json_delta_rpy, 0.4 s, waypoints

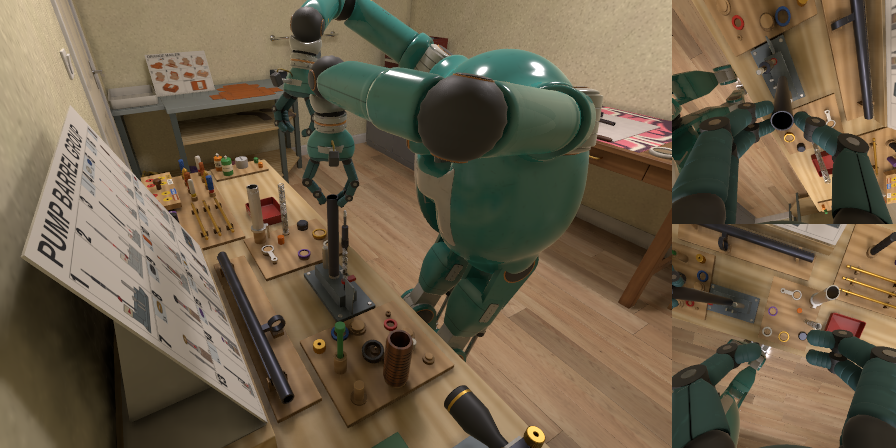R 445 -109 334, 21 16 -97, 58 -82 -1, 44, tips 0 -31 129, 12 30 131, -12 30 131. L 403 90 261, 0 -1 -100, 98 -19 1, 20, tips 0 19 145, 12 -19 147, -12 -17 146. Base. Camera 542 733 617, -19 -82 -54, -97 23 -1

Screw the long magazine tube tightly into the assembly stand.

{"right": {"position": {"x": -0.4, "y": -0.1, "z": 0.2}, "thumb": {"thumb_x": 0.0, "thumb_y": -0.7, "thumb_z": 1.0}, "index": {"index_x": 0.0, "index_y": -0.1, "index_z": 0.3}, "middle": {"middle_x": 0.0, "middle_y": -0.1, "middle_z": 0.3}}, "left": {"position": {"x": 1.1, "y": 2.0, "z": 0.6}, "rotation": {"roll": 0.1, "pitch": 0.6, "yaw": 50.5}, "grip": 0.15, "thumb": {"thumb_x": 0.0, "thumb_y": -0.6, "thumb_z": -0.1}, "index": {"index_x": 0.0, "index_y": 0.6, "index_z": -0.1}, "middle": {"middle_x": 0.0, "middle_y": 2.4, "middle_z": -0.6}}, "base": {"forward": -0.2, "left": 0.0, "turn_left": 0.0}}
